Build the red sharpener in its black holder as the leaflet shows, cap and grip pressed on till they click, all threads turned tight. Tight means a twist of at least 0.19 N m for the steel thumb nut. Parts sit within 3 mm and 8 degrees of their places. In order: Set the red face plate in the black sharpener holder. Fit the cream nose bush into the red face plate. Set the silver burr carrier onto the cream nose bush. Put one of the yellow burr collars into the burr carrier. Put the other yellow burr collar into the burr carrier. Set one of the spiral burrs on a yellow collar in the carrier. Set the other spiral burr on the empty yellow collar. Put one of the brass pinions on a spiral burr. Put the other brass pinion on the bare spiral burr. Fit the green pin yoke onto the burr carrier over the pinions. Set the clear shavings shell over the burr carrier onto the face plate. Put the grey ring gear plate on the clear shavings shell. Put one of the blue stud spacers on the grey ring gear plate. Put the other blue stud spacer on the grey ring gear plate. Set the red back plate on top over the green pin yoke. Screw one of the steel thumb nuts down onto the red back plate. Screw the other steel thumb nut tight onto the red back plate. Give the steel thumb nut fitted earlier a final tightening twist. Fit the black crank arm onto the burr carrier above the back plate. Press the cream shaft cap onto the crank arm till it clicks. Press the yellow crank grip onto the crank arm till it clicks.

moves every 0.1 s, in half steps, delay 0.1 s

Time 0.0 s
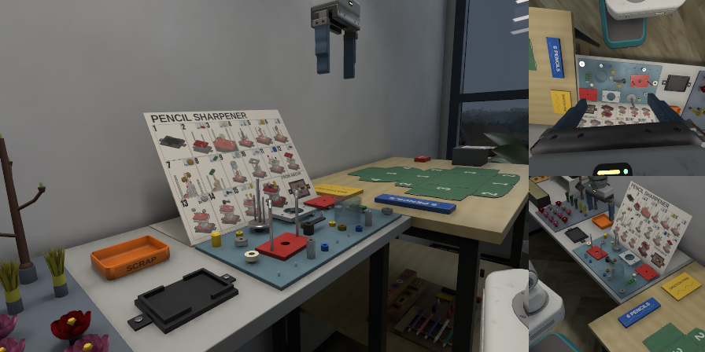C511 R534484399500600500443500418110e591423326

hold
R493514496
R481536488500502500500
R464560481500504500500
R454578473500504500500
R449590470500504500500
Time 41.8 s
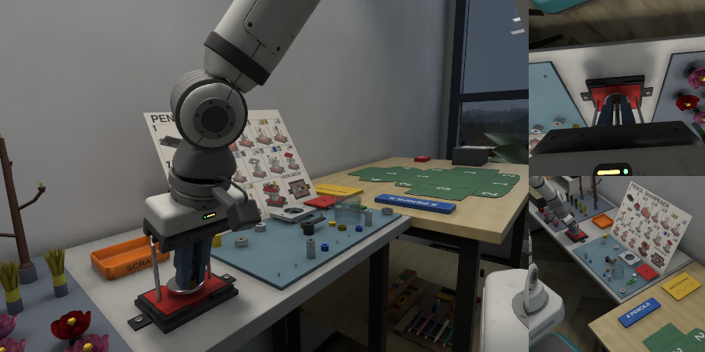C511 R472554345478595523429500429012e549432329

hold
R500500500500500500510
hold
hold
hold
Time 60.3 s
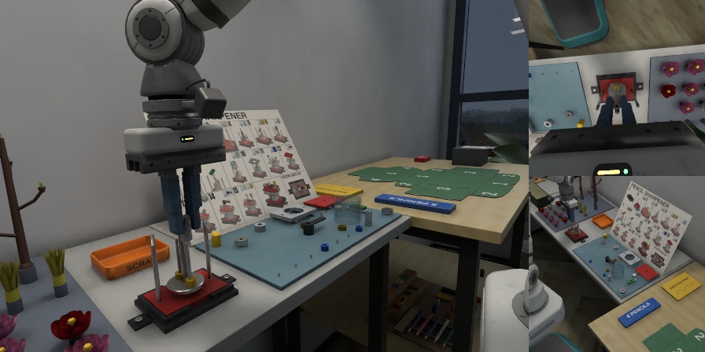C511 R473536345499600500429500429014e552431332

R500516500
R500526500
R500536500
R500542500
R500542500
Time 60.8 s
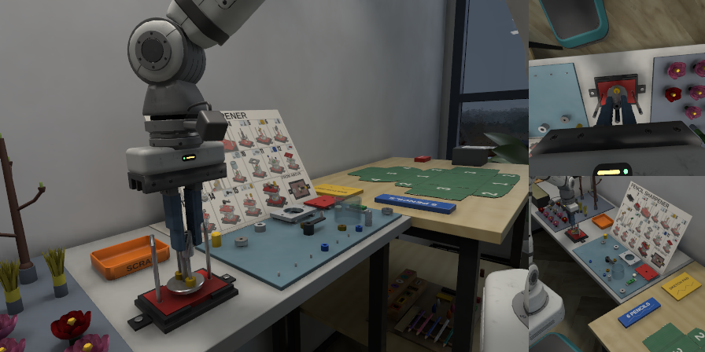C511 R473542345499600500429500429014e549432333

R500532500
R500518500
R502508501
R500502500
hold
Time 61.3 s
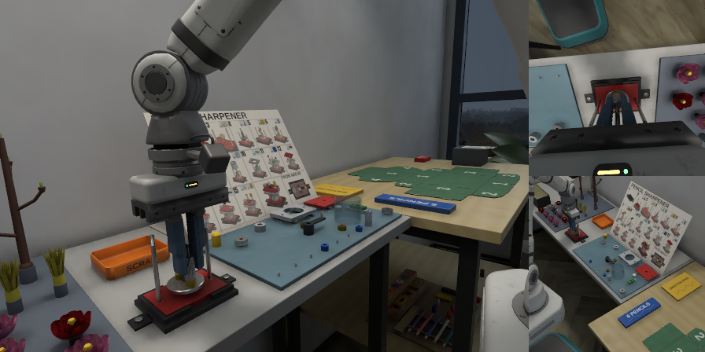C511 R473550345499600500429500429014e545434334

hold
R500500500500500500510
R500500500500500500509
hold
hold
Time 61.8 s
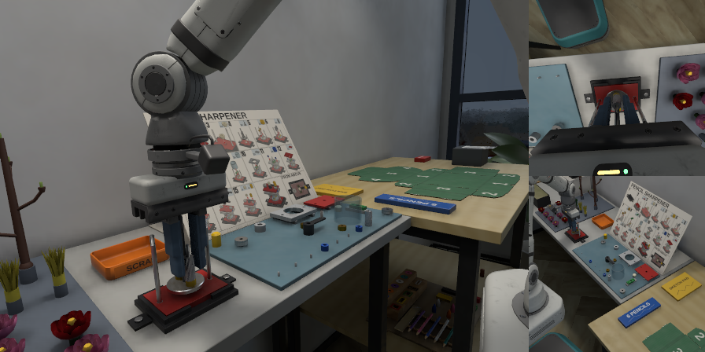C511 R472550345499600500429500429023e545434334

hold
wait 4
R500474500
R500444500
R502418501
R505408504500500500505
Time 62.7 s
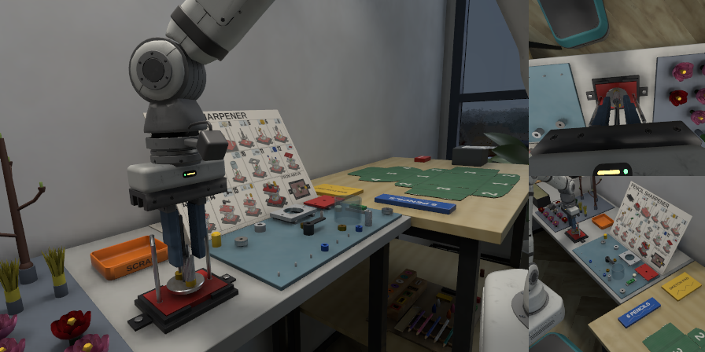C511 R472544345499600500429500429023e548433333

R529422521
R556450544
R574484560
R580508566
R584520567
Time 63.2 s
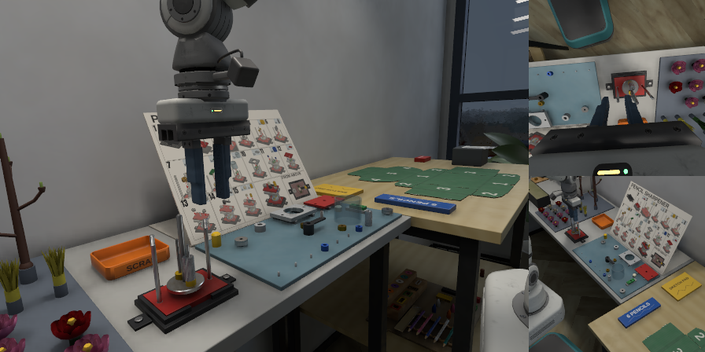C511 R483528353499600500429499429028e563427333

R583522569
R583522569
R583522569
R586520568
R586520568
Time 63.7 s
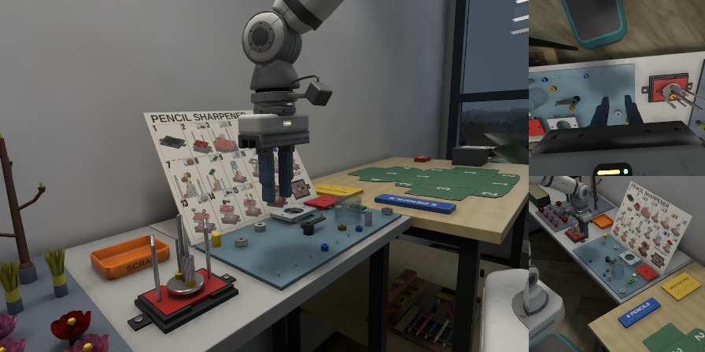C511 R506534371499600500429499429028e574424335

R583522569
R583522569
R583522569
R585522570
R583522571
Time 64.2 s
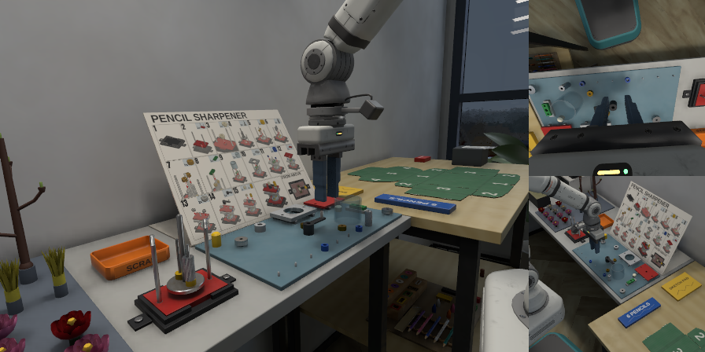C511 R529540389499600500429499429028e580424337

R580522568
R572522560
R559524547
R540526533
R523528520
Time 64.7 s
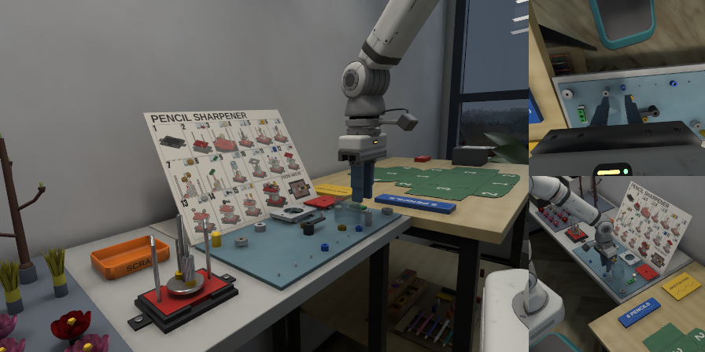C511 R549546405499600500429499429028e582425344

R510518509
R503506503
hold
hold
hold
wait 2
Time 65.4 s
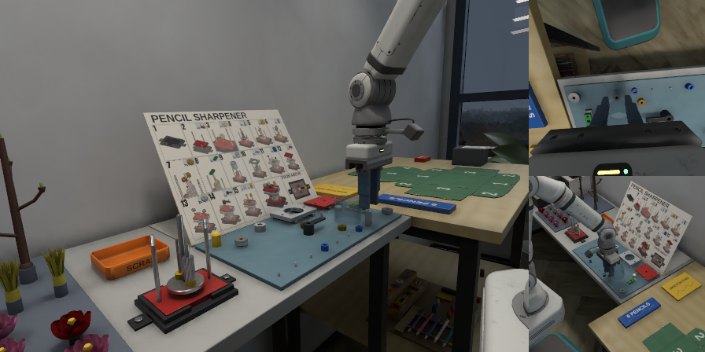C511 R552550407499600501429500429028e581426348

R499518502
R499536502
R500538500
R500528500
R501516498
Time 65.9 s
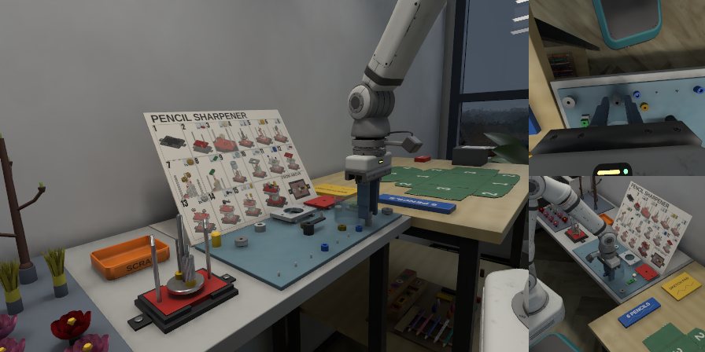C511 R552556408499600501429500429028e579427352

hold
hold
R500498500500500500472
hold
hold
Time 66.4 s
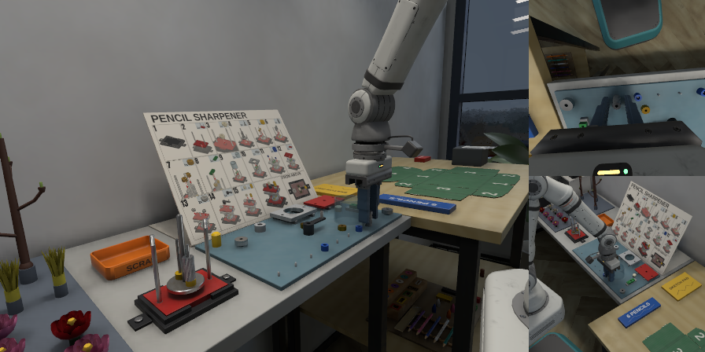C511 R552557408499600501429500429027e578427354

hold
hold
hold
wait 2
R500480500
R496458499
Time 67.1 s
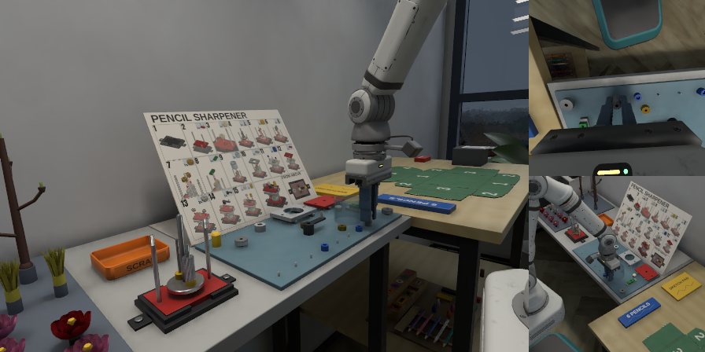C511 R552557408499600501429500429014e578427354

R485436489
R469426478
R448428463
R434440450
R421454444
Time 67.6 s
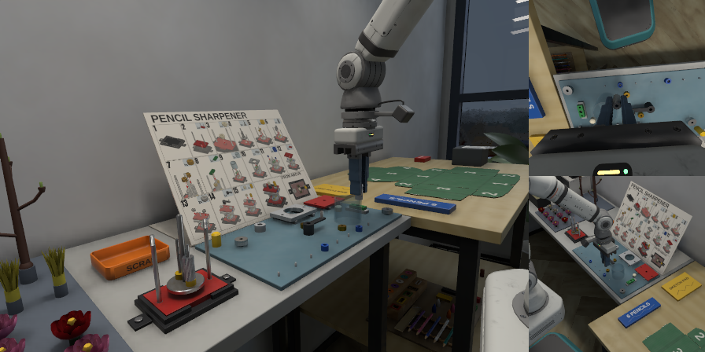C511 R543540402500600501429501429014e582424341

R416466441
R412476440
R412482438
R412486438
R410488437
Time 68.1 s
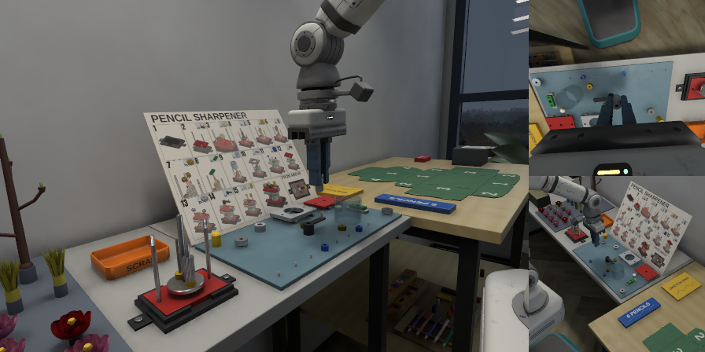C511 R521532386500600501429501429014e581424335

R410488437
R410486437
R410486437
R410488437
R410488437
